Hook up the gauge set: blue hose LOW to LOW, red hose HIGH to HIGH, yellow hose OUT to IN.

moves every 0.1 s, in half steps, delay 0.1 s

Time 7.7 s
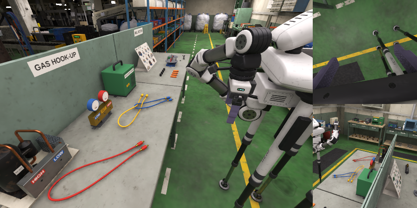C533 R569573354499600500534500594110e557558432

hold
R500496500
R500486500e500486500
R500472500e500470500
R500458500e500458500
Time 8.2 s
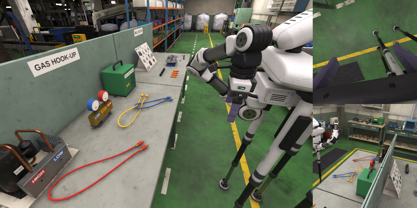C533 R569571354499600500534500594110e557557432

R500450500e501454498
R500446500e503452497
R500454500e501456498
R500458500e500458500
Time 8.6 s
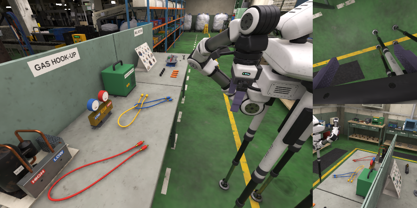C533 R569559354499600500534500594110e557545431

R500460500e500458500
R500460500e500458500
R500458500e500458500
R500458500e500458500
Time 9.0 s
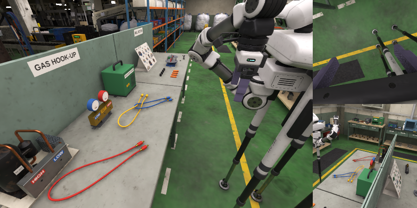C533 R569551354499600500534500594110e557539432

R500460500e500460500
R500464500e498462501
R500464500e498462501
R500472500e497464503
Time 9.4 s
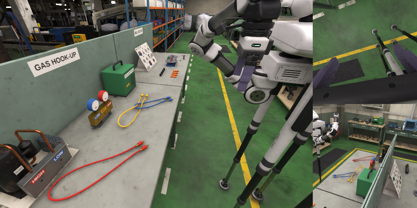C533 R569543354499600500534500594110e557530432

R500484500e499478502
hold
hold
hold
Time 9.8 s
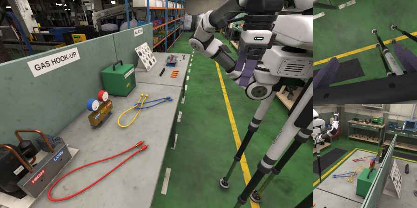C533 R569540354499600500534500594110e557525432

hold
hold
B503504501
B508509502
B513516504
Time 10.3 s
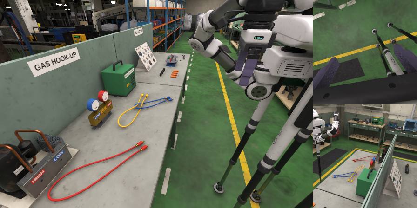C533 R568539353499600500534500594110e555525431

B518522505
B523527507
B527531508
B530536509
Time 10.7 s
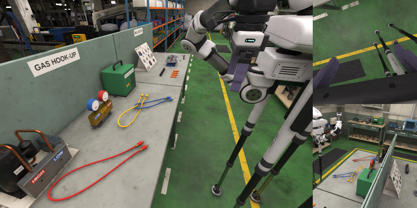C533 R558540345499600500532500595110e546525424

B532539509
B533541509
B534542510
B535542510
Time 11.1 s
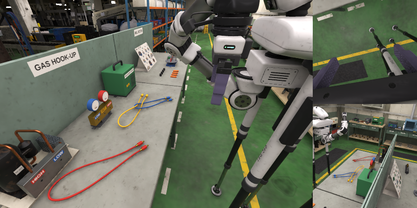C533 R540540330499600500530500596110e527525410

B535541510
B533540510
B531537509
B528534508
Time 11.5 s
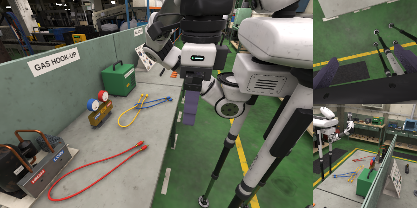C533 R522540314499600500527500596110e506525393

B524529507
B520524506
B516519505
B511513503
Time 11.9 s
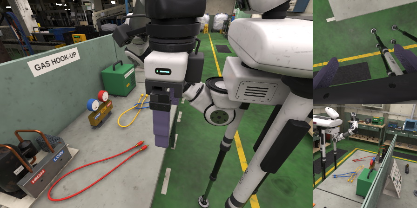C533 R510540303499600500525500597110e492525381

B505506502
hold
hold
hold
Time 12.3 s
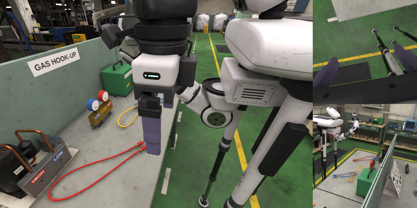C533 R508540301499600500524500597110e488525377

hold
hold
hold
hold
E493504
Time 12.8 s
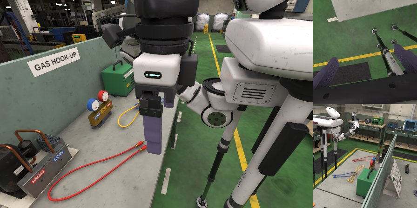C533 R508540301499600500524500597110e488525377

E480512
E469519
E473517
hold
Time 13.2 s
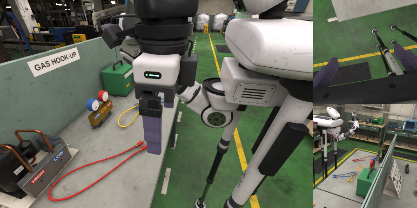C533 R508540301499600500524500597110e488525377

hold
hold
hold
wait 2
R502516535501512502460
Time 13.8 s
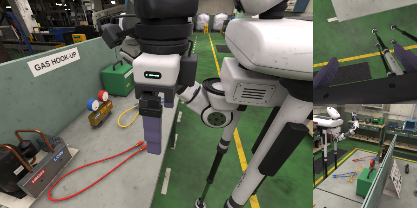C533 R508540301499600500524500597110e488525377

R505532570501524504460
R507540592502530506460
R507542596504534505500
R507544598504536505460
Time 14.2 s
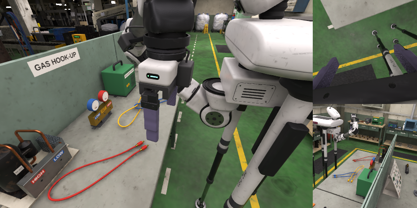C533 R508545313497600501538501593105e490528390

R508546600506536506460
R507546603506536506460e550532602
R507546603506536505460e580520611
R509546604506536505500e609512615
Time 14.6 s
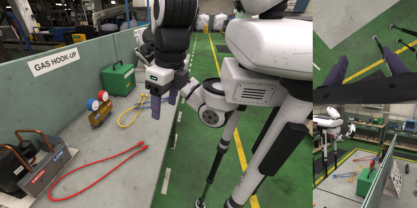C533 R510555334492600505561500579069e498535412

R509546604506536505500e620516605
R508546602506536505500e638516594
R507548603508536504500e659510581
R507546605508536504500e674506561
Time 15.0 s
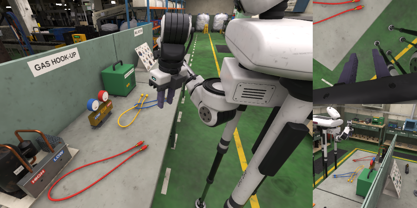C533 R511565356491599511580501560030e524539435

R507546603507536502500e678504539
R508546602507536502500e669506519
R507546603508536504500e654510503
R507546605508536504500e632520495
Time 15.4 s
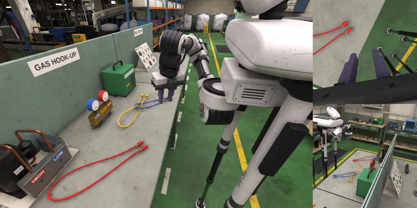C533 R513576378493598518593500537030e561540444

R507546605509536501500e617514485
R507546603509536501500e602508477
R507546603509536501500e580516482
R507546605509536501500e557526489
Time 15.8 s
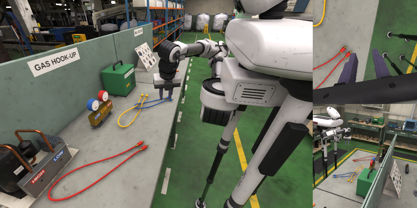C533 R515586400498597524599500511030e586543441

R505546603508536500500e549504481
R505546603508536500500e542482472
R507544603508536500500e528488481
R505544605508536500500
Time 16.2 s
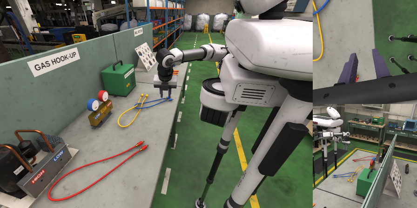C533 R516596422505596529599499484030e598545437

R503546606510536497500
R505546603510536497500
R504544601510536497500
R505544603508536498500
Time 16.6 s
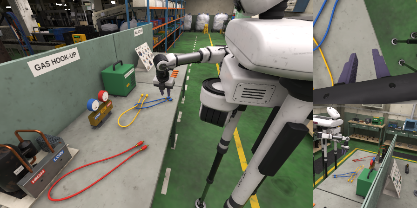C533 R518606444515594531591499459030e599546437

R505546603508536498500
R504546601507534496500
R502544602507534496500
R502544602507536496500
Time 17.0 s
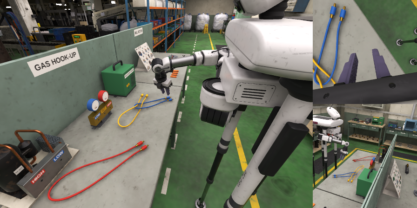C533 R520615466526592530577499436030e594550441

R504544601506536494500
R504544601506534494500
R502544600506534494500e443544526
R501542598506534494500
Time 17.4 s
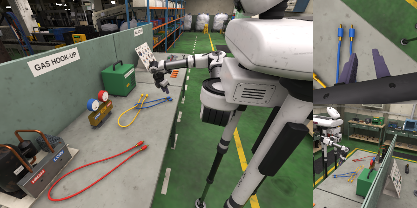C533 R521625488537590525558499418030e585556446

R502540594505532494500
R501532579505526494500
R499524559505520494500
R495512533503512497500
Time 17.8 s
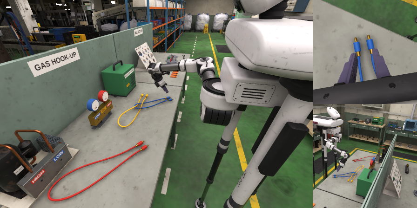C533 R523633507546587517537499407030e572565450

R495504512
hold
hold
hold
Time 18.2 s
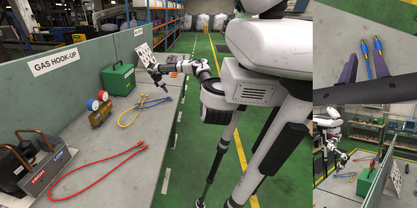C533 R523635511548586516532499405030e568567451

hold
R496498501
hold
hold
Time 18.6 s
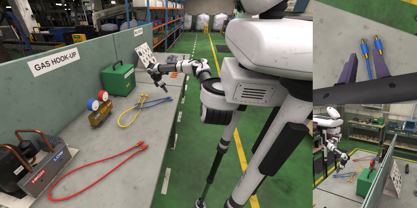C533 R522635512548586516532500405030e567567451

hold
R510506491501496502496
R523512480501494502500
R534520475500492500500
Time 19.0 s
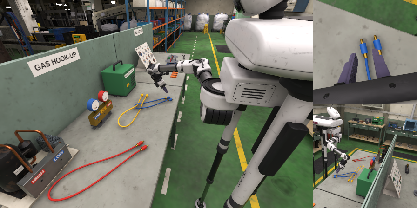C533 R524635510547587517534500406030e569567451

R534528473500492500500
R525542480500494500500
R515554489
R506552494
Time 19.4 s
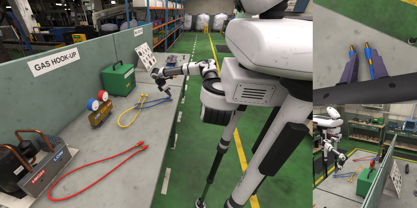C533 R530643506546587520539501408026e578567450

R501546497
R500532500500498500500
R500524500
R500512500
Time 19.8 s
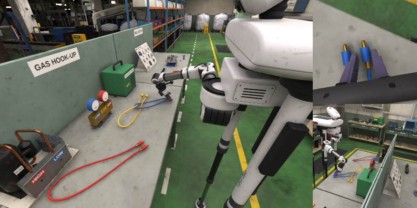C533 R530651505546587520539500408026e578572450

R500504500
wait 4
R502500499
hold
hold
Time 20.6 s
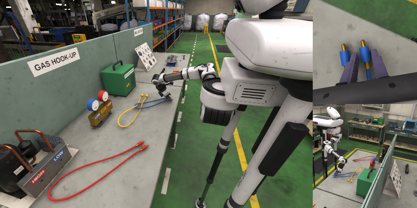C533 R531652505546587520539500408026e578573450

hold
R500500500500500500474
hold
hold
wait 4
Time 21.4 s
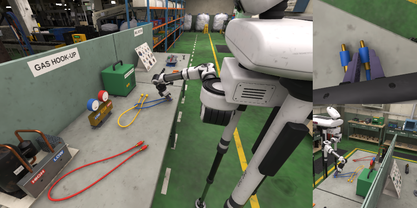C533 R531652505546587520539500408018e578573450

hold
R485480505499498498500
R469458508501496497500
R456440507501494496500
R452432508501492496500
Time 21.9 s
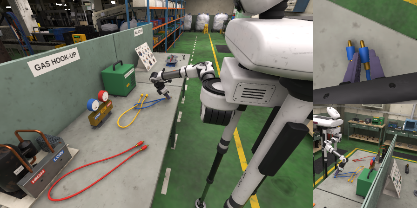C533 R526647506547586521541500409018e575571451

R449426510503492495500e459474502
R450428507503492495500
R452426507503490495500
R454424506503488495500
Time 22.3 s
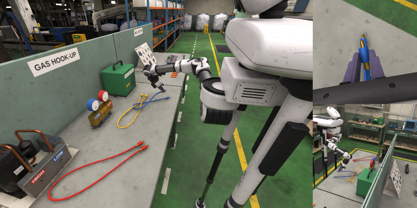C533 R516631508548584525547500412018e567565451

R455422503503488495500
R454424502503486495500
R458422500505484494500
R461420497505484496500
